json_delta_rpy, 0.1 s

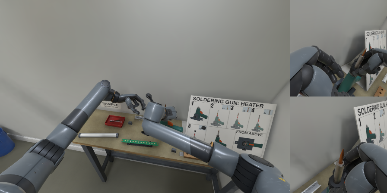R 644 -2 166, 42 21 -88, 43 -90 -1, 23, tips 15 26 123, 25 66 124, 6 65 124, -13 41 58. L 625 133 205, -40 -72 -57, -87 49 -1, 28, tips 17 -25 124, 25 -69 125, 6 -69 125, -13 -40 66. Base. Camera 134 16 708, 76 14 -63, 18 -98 0

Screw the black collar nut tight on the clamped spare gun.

{"right": {"position": {"x": -0.3, "y": -0.1, "z": 0.0}, "rotation": {"roll": -0.1, "pitch": -0.1, "yaw": -4.1}, "grip": 0.08, "thumb": {"thumb_x": 1.0, "thumb_y": 0.4, "thumb_z": 0.1}}}
